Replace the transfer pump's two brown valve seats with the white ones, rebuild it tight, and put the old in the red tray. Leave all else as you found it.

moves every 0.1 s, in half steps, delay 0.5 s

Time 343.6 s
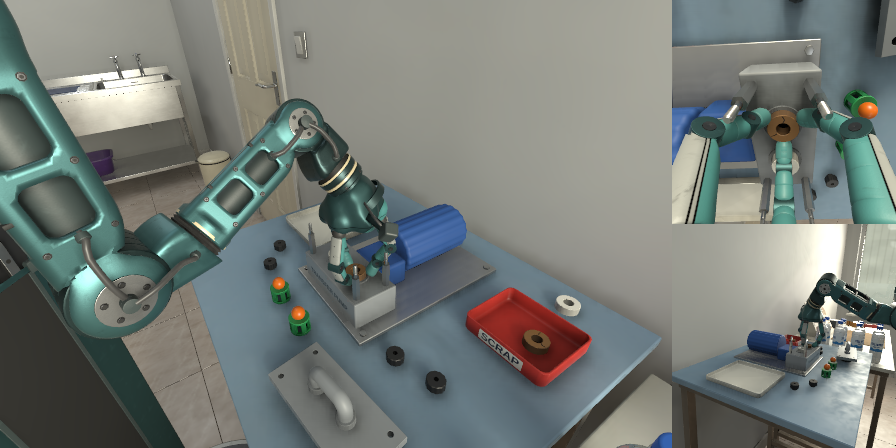C531 R504584360500600500400500504032t500476653i520512652m478512653e443547316

R500470500t500508497
R503444499500502500500
R508422497
R531422491498506499500
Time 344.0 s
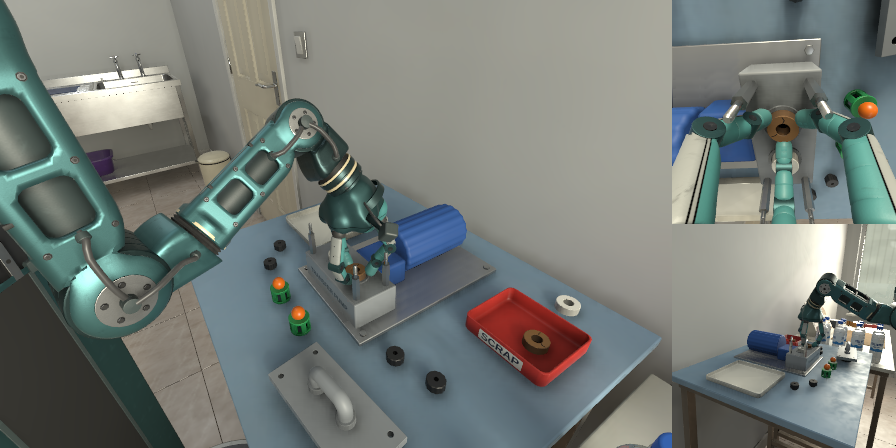C531 R504584361500600500400500504029t500477652i519511652m479512652e443547316

R560438484497514501500t500510496i488494495m513493494
R583470477499522502500t500508497i490495496m512494495
R597506473500524500500m512494495
R600526470500524500500t500509496i489494495m513493494
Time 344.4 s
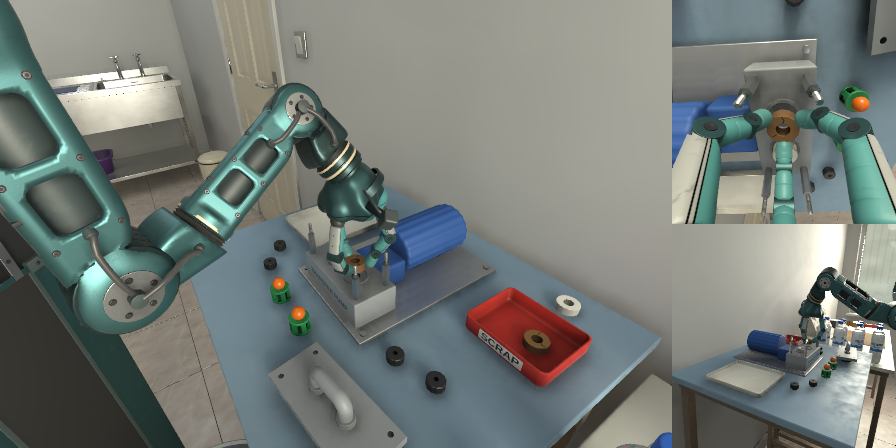C531 R504577360500600500400500504029t500477652i519511651m479512652e445547318

R598532471500524500500t500510496i487493494m514493494
R597536473499524497500t500512495i486492493m516492492
R597536473499524497500i485492493m517491492
R599538474499524497500m517491492
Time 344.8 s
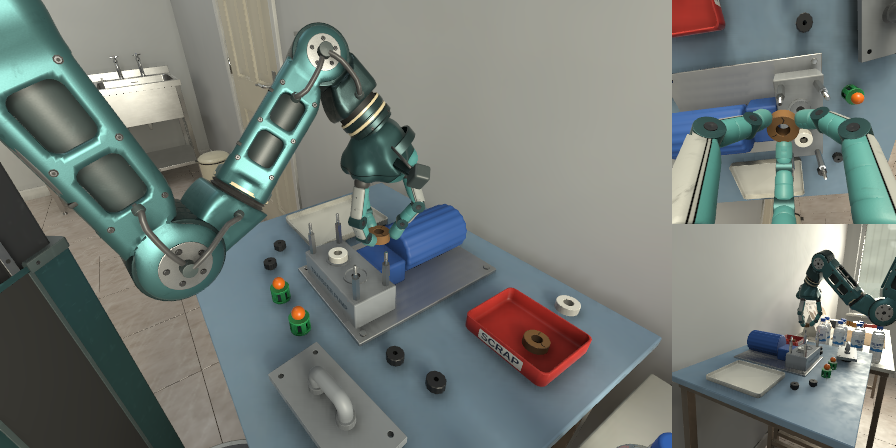C531 R516564357500600500401500514028t500477652i519511652m479512652e457545326

R599540474501524498500m517492492
R589546476501520498500
R576552478499518497500
R555552485499514497500
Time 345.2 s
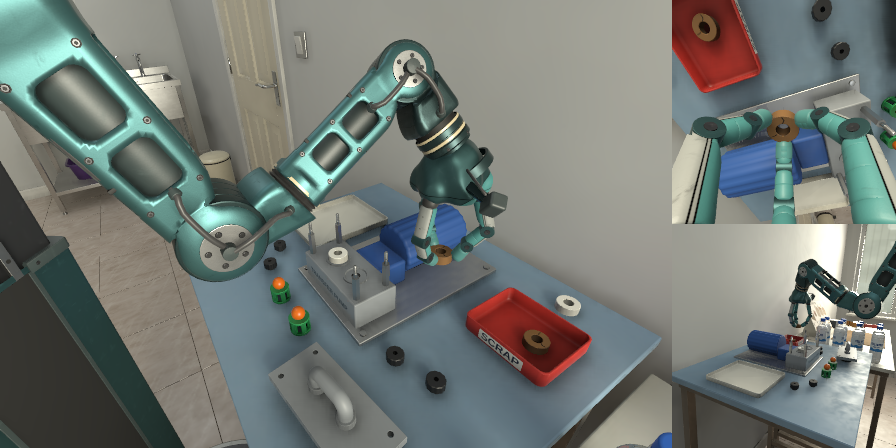C531 R537571351499600500405499532028t500477652i518511652m480512652e469541328

R528546494
R510530498500502496500
R502512501m517492492
Rt500508497i490495496m512495496
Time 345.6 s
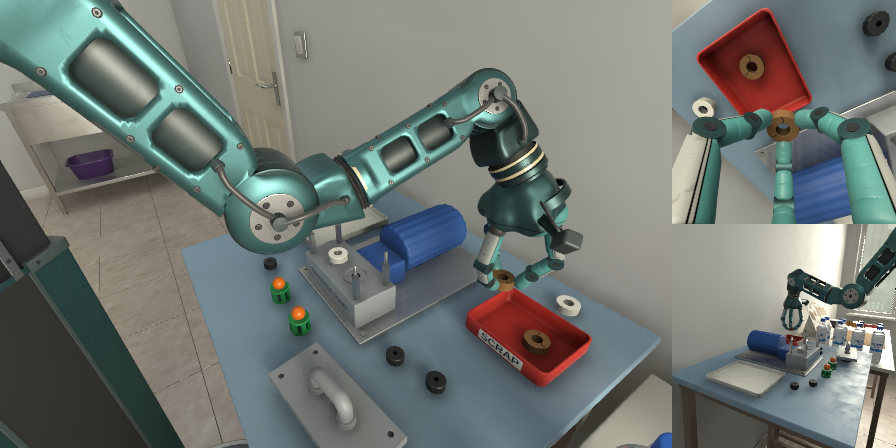C531 R558580345499600500412499548028t500477652i518511652m480512652e483533329

R499502502500500500500i490495496m512495496
Ri490495496m512495495
R500500500m512495495
R500508500m512495494
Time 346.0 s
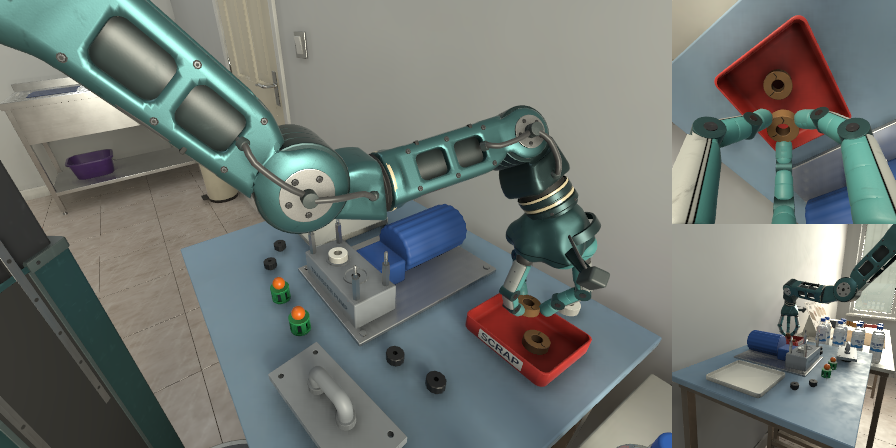C531 R566589343500600500416500554028t500477652i518511652m480512652e489529330

R498520499m512495495
R498528499m512495495
R500530500i490495495m512495495
R500526500m512495495
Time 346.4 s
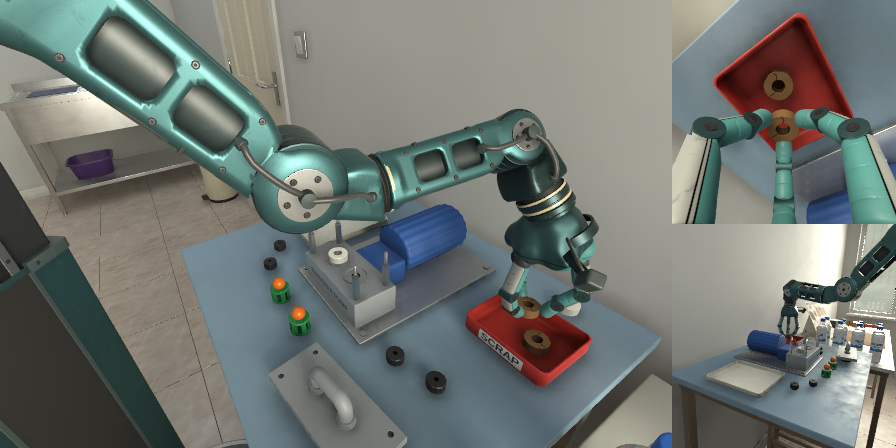C531 R566589343500600500416500554028t500477652i519511652m480512652e489529330

R500518500m512495495
R500510500i490495496m512495495
R500504500i490495496m512495495
Ri490495496m512495495
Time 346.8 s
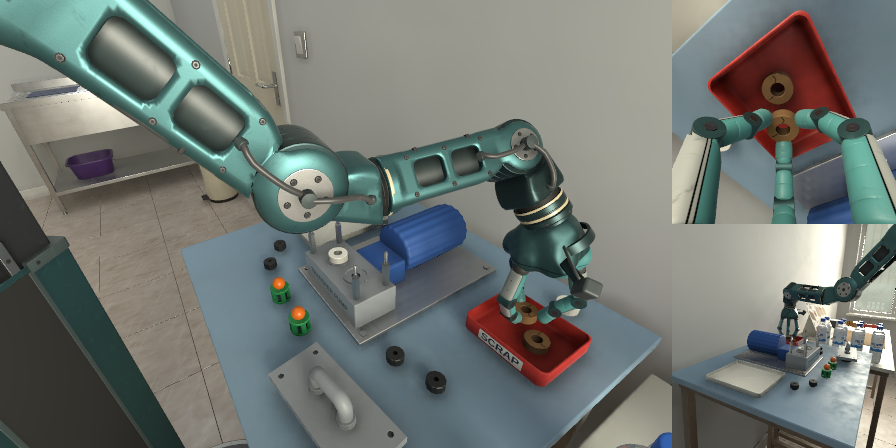C531 R566593343500600500416500554028t500477652i519511652m480512652e489529330

Ri490495496m512495495
Ri490495496m512496495
Rt500504498i495498498m506498498
Rt500499500i500500499m500500501
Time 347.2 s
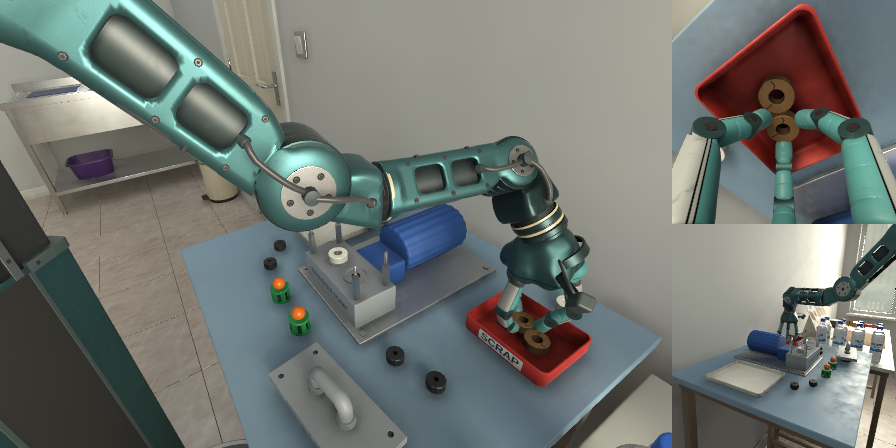C531 R566598343500600500416500554028t500477652i519511652m480512652e490529330

Ri501501500m499500500
Rt500498500i501501500m499501500
Rt500498500i502501500m498501499
Rt500497500i502501500m498501499
Rt500498500i503502500
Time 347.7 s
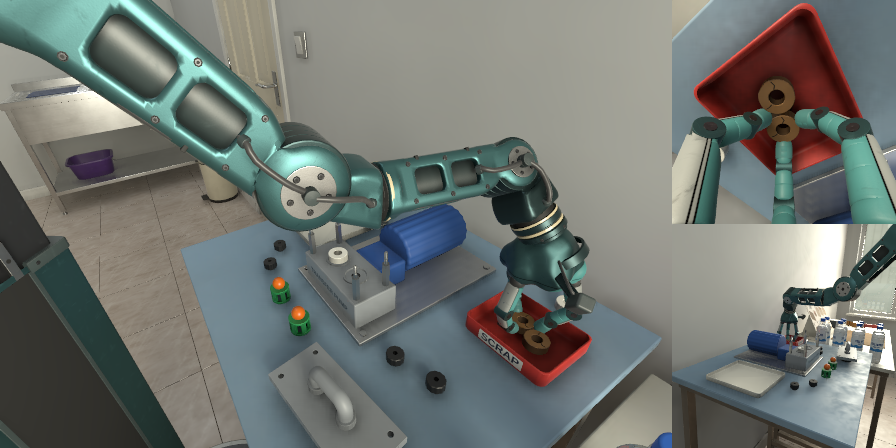C531 R566598343500600500416500554029t500477652i519511652m479512652e490529330

Rm499501500
R500490500t500499500i502501500
R500474500
R504456502
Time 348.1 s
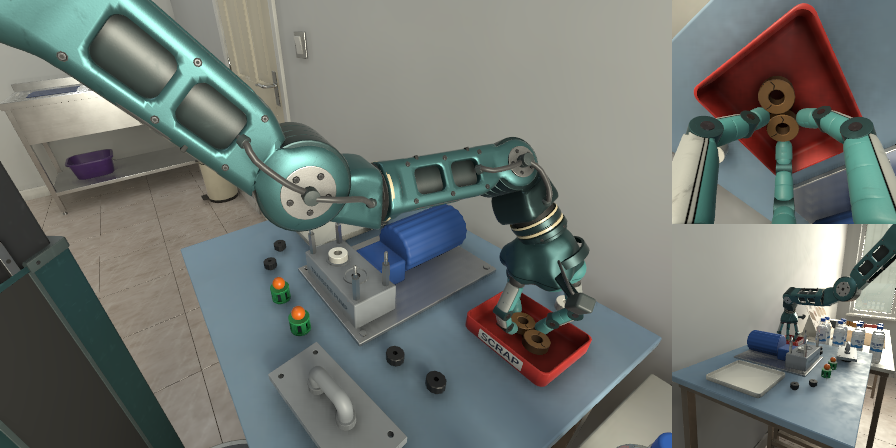C531 R566598343500600500416500554034t500474652i521512652m477513652e490529330

R509438505
R519422507i501500500
R529416510
R538416513
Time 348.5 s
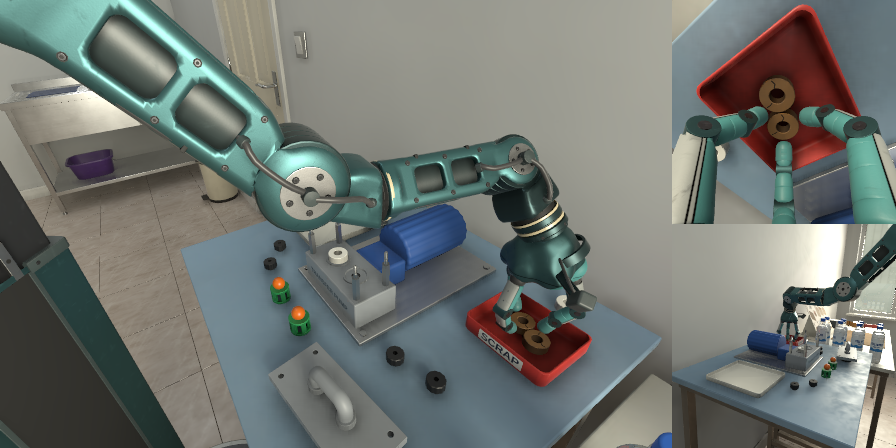C531 R566596343500600500416500554038t500472652i523514652m476514652e490529330

R545418517
R547420517
R549420518
R545426517
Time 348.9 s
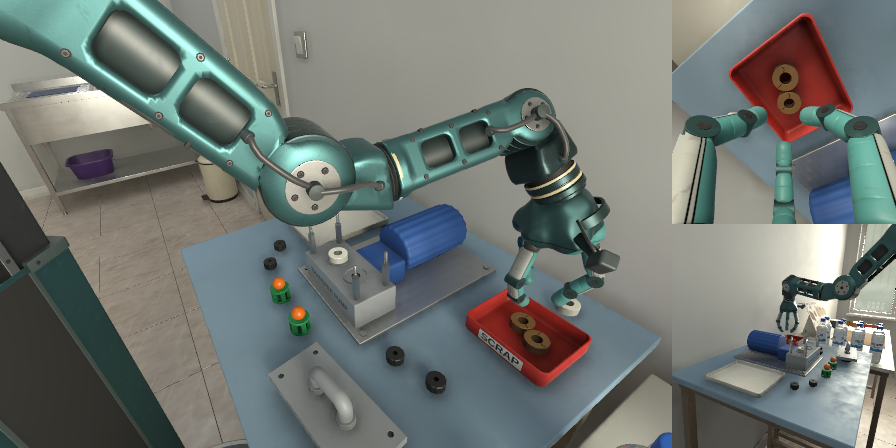C531 R569582344501600500416501554039t500472652i524514652m476514652e491528331

R544434516
R536458514
R527484509
R515500506
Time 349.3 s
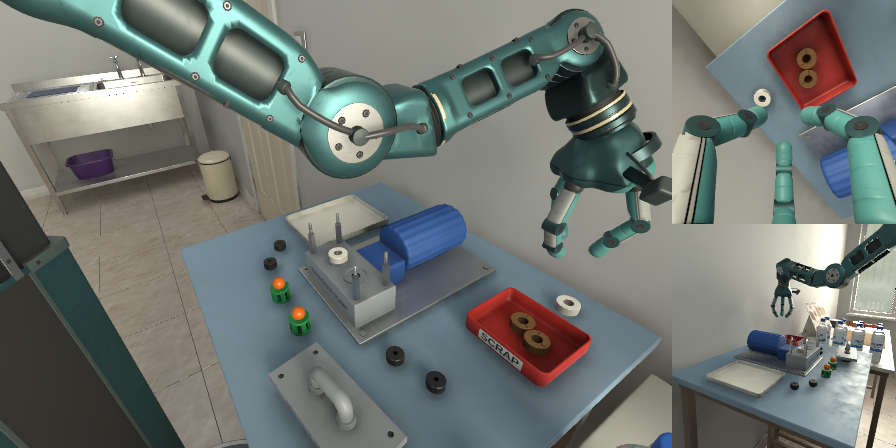C531 R579564348500600500416500554039t500472652i524514652m476514652e501517334

hold
hold
hold
hold
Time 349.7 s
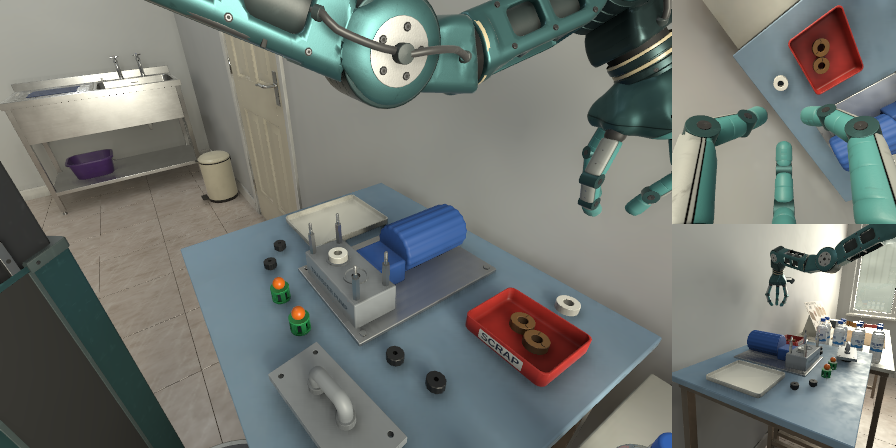C531 R588552351500600500416500554039t500472652i524514652m476514652e510502338

R500508500e500508500
R500520500e500520500
R500534500e500532500
R500542500e500538500
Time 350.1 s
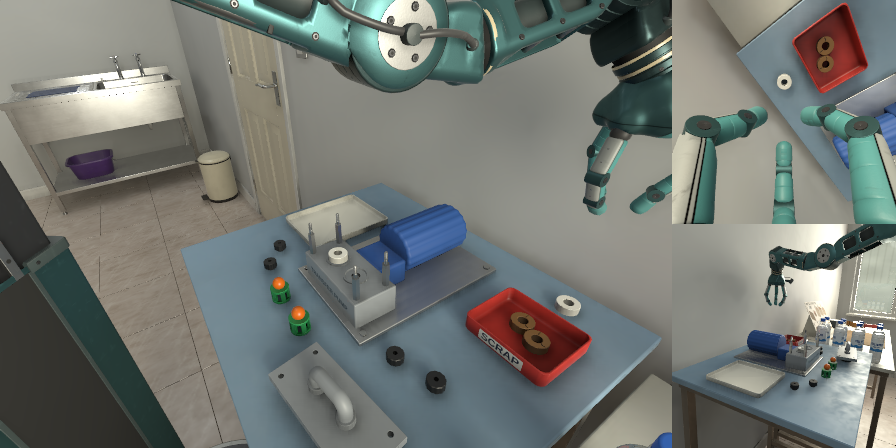C531 R589552351500600500416500554039t500472652i524514652m476514652e512499339

R500548500e500540500
R500546500e500540500
R500540500e500538500
R500534500e500536500
